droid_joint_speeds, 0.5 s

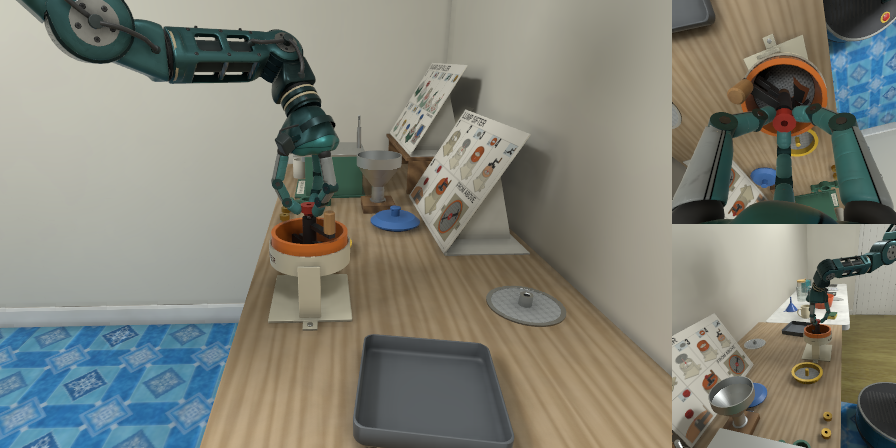R joints -32 33 56 -40 -85 -95, 525 200 178, -1 0 -100, -64 77 1, 22, tips 0 -20 152, 18 10 151, -15 9 150. Torso joints 844. Base. Camera 537 -489 412, 4 93 -36, 100 -5 0

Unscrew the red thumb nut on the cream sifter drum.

[0.19, -0.33, 0.56, 0.89, 0.81, -2.05, 0.95, 0.000, -0.017, 0.009, 0.022, 0.012, 0.013, -0.015, 0.009, 0.009, 0.000, 0.000, 0.000, 0.000]
